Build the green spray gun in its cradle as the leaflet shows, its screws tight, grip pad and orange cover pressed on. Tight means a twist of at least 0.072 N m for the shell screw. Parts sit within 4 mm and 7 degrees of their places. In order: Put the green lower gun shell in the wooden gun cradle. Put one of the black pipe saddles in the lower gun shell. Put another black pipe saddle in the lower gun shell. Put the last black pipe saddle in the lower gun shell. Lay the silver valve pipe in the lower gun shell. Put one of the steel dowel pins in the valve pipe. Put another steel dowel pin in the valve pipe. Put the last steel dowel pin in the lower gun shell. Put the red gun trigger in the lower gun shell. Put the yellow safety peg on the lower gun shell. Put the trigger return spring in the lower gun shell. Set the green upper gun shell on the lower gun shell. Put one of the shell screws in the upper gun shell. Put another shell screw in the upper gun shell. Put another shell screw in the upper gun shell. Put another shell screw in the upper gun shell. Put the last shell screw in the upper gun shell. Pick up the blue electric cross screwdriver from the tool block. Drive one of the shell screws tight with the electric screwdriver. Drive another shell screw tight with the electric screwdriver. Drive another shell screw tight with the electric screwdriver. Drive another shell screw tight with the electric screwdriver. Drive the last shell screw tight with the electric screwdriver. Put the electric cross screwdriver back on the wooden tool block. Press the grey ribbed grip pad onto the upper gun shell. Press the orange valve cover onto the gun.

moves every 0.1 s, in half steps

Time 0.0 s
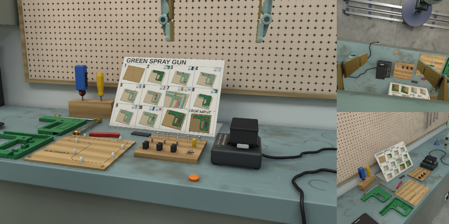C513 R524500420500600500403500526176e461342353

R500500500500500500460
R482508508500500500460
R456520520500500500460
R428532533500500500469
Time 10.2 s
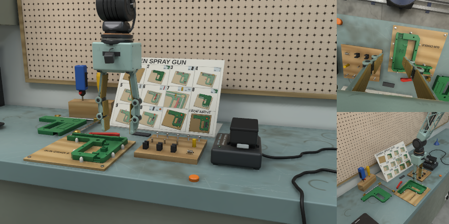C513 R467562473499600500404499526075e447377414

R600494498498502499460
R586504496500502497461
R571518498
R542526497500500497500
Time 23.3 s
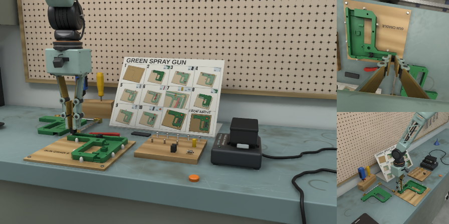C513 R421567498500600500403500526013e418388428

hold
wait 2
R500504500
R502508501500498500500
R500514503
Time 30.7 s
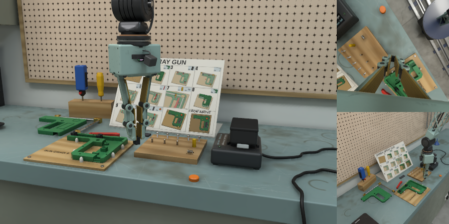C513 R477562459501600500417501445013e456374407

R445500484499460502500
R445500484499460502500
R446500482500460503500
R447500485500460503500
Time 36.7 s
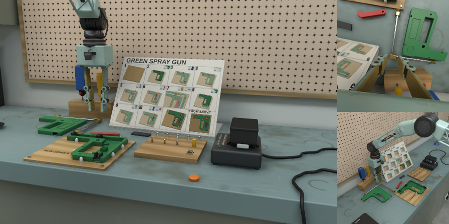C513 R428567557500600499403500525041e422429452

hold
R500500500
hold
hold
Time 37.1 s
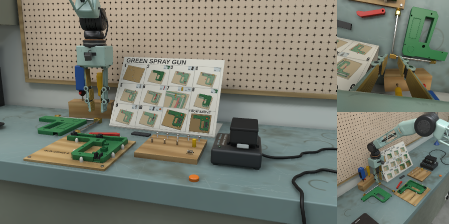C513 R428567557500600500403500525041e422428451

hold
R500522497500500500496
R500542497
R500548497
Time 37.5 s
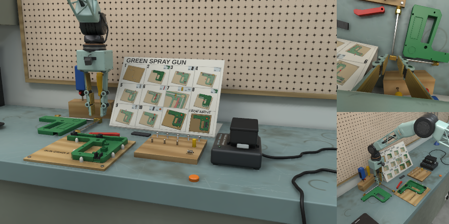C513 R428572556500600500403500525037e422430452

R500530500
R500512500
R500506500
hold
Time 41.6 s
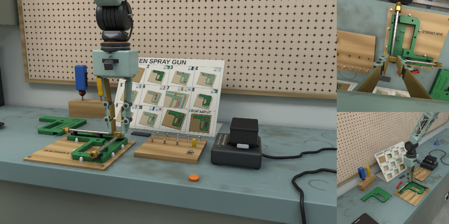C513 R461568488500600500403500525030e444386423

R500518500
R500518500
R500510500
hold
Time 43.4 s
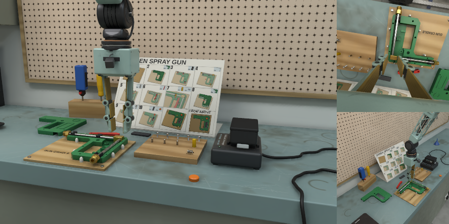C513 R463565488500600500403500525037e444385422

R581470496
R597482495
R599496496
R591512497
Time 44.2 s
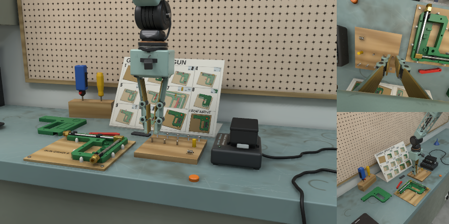C513 R488567487499600500403499525018e461389420

hold
hold
hold
hold
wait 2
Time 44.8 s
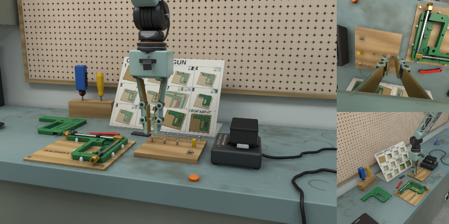C513 R488567487500600500403500525018e461389420

R500512500
R500524500
R500534500
R501532498
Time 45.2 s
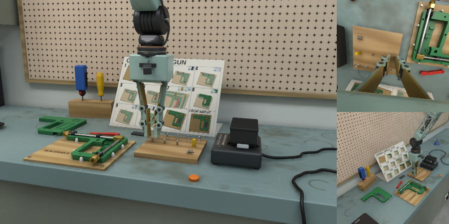C513 R488571487500600500403500525018e461392422

R500522500
R500508500
hold
R500498500500500500482
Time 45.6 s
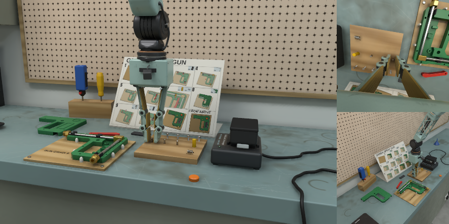C513 R488574487500600500403500525018e462394423

hold
hold
hold
hold
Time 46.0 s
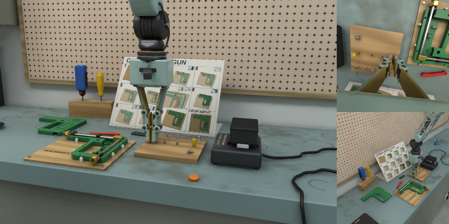C513 R488574487500600500403500525005e462394423

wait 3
R500478500
R496456499
R470440489
R441450480
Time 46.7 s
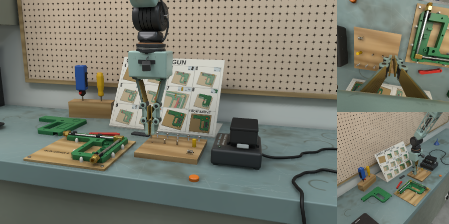C513 R486567486500600500403500525005e460388420

R413468472
R397486465
R389500463
R389502463
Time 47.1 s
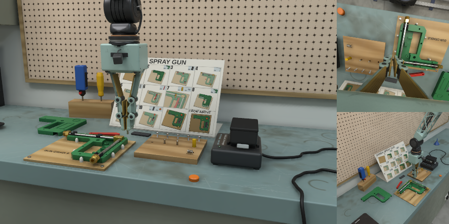C513 R466563480501600501403501525005e447380417

R390500465
R392502466
R399506467
R412514470
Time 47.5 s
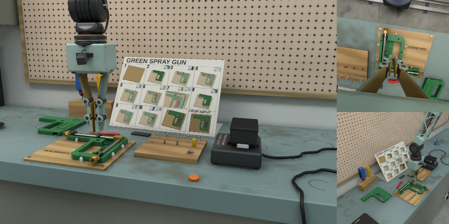C513 R444563473502600501403501525005e433375416

R443526480
R475530492
R496524499
hold
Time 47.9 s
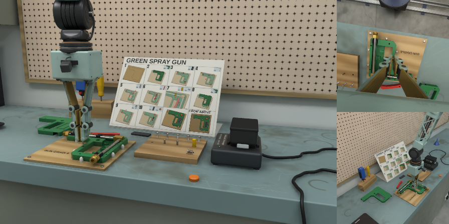C513 R437568470500600500403501525005e429378419

hold
hold
hold
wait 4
R500502500
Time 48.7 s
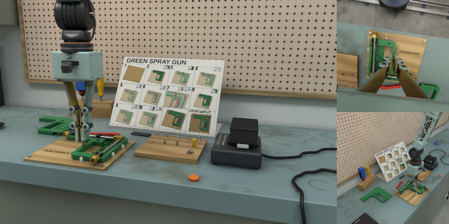C513 R437568470500600500403500525005e429378419

R500506500
R500512500
R500514500
R500510500
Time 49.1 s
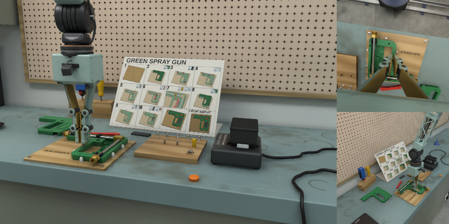C513 R437570470500600500403500525005e429379420

hold
hold
hold
R500508500
R500516500
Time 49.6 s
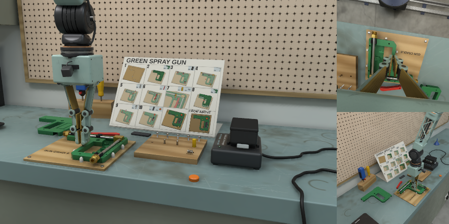C513 R437571470500600500403500525005e429379420

R500522500
R500520500
R498512499
hold
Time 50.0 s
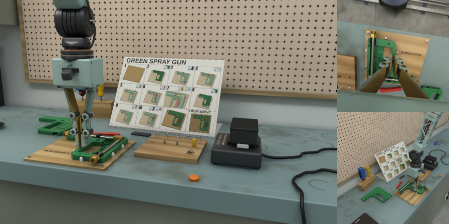C513 R437573470500600500403500525005e430381422

hold
R500506500
R500504500500500500510
R498502499500500500508
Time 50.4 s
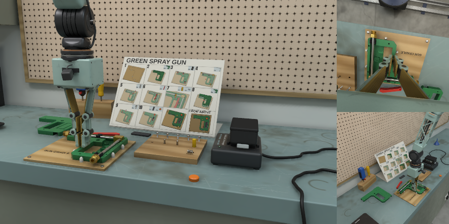C513 R437573470500600500403500525012e430381422

hold
R500498500
R502494501
R502478501
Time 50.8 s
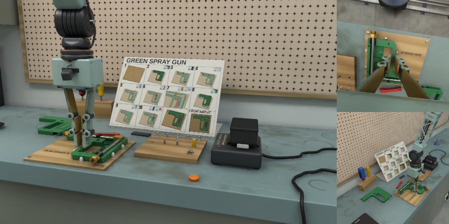C513 R437572470500600500403500525014e429381422

R504458501500500500504
R532450506
R565458514
R593476521
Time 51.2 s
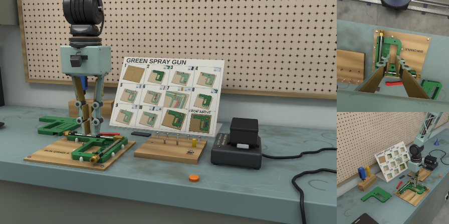C513 R445563472500600500403500525018e433376416

R603488522
R609498524
R609498524
R609496524
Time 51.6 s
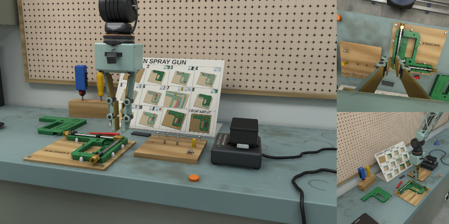C513 R467562477499600499403499525018e447379416

R609496524
R609498524
R606500524
R598508522
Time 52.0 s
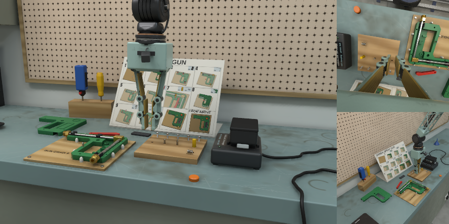C513 R489562482499600499403499525018e460384415

R583518517
R550528510
R519530503
R502520501
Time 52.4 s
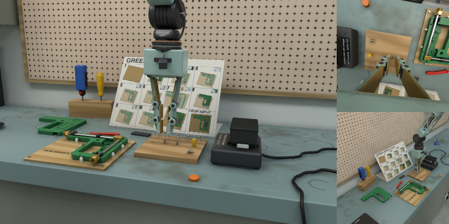C513 R498567484499600499403499525018e468390417

hold
hold
hold
hold
hold
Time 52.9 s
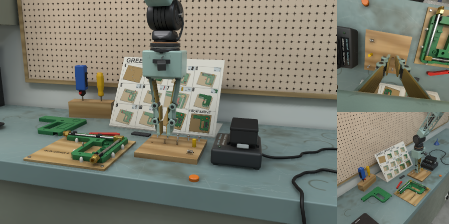C513 R498567484500600500403500525018e467390418

hold
R499512502
R499524502
R500534500
R501532498
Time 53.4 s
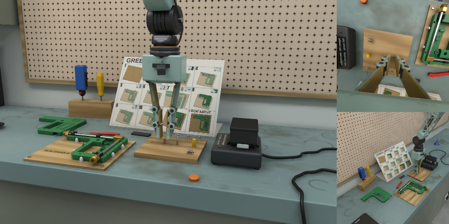C513 R498571484500600500403500525018e468392420

R500522500
hold
hold
R500498500500500500482
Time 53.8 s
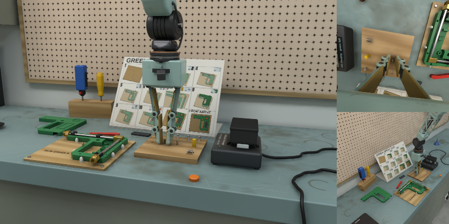C513 R498574484500600500403500525018e468394421

hold
hold
hold
hold
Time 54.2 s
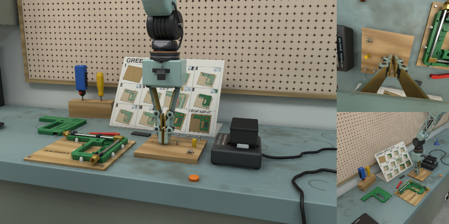C513 R498574484500600500403500525005e468394421

hold
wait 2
R500478500
R496456499
R474440499
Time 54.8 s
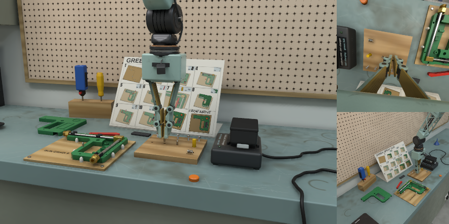C513 R497568484500600500403500525005e467391419

R448448499
R419470498
R402488496
R397502500
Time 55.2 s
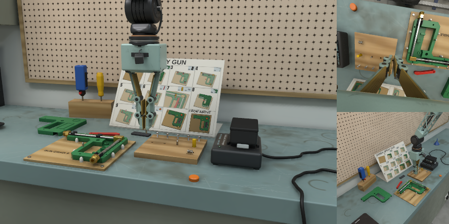C513 R480563483501600500403501525005e457384417

R397500500
R395500498
R398502498
R409508497
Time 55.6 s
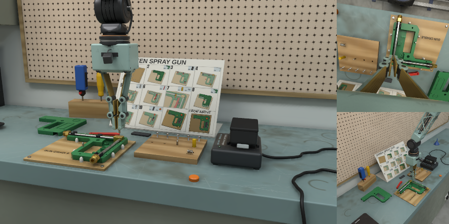C513 R459563483502600500403502525005e443381419

R426518499
R456526499
R482526500
R497516500
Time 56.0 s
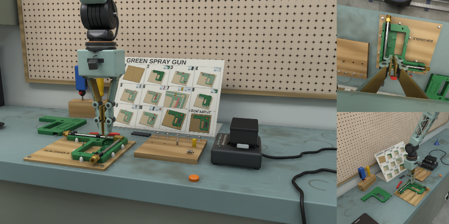C513 R451568483501600499403501525005e438383422

hold
hold
hold
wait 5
R500510500
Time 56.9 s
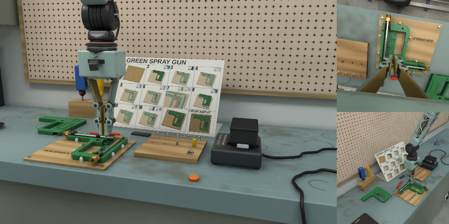C513 R451568483500600500403500525005e438383422

R501520498
R500524500
R500518500
hold
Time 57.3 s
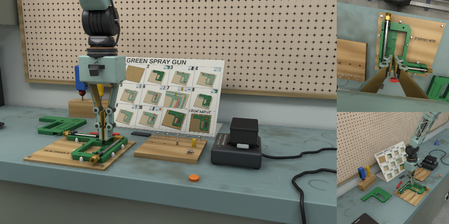C513 R451572483500600499403500525005e439386424

hold
R500502500
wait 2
R500504500
R500508500
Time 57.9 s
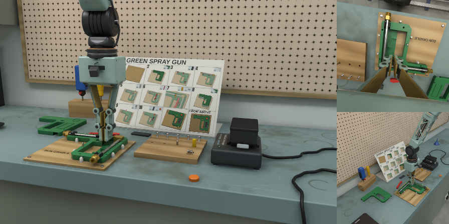C513 R451572483500600500403500525005e439386424

R500512500
R500512500
R500514500
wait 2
R498508499
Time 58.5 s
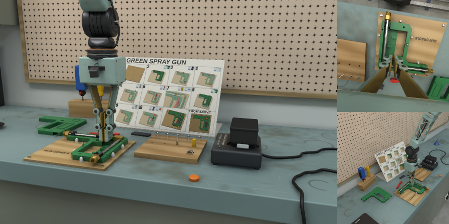C513 R451573483500600500403500525005e439386425

R498504499500500500510
R498502499500500500508
hold
hold
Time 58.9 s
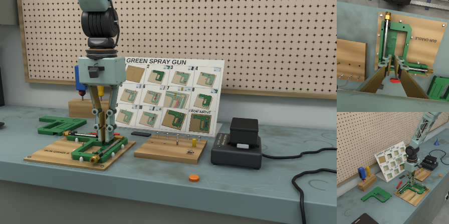C513 R451573483500600500403500525014e439386424

R500496500
R501478498
R506458500500500500504
R531450501
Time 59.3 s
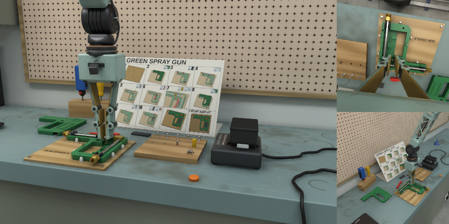C513 R452569483500600500403500525014e438383422

R561458503
R588478503
R599488502
R603498500
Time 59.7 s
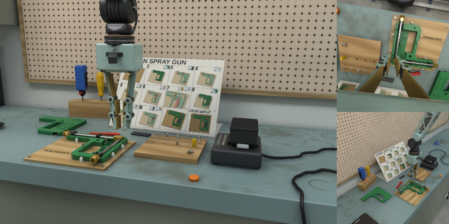C513 R467563483500600500403500525018e448381418

R605498502
R605496502
R605496502
R602498502
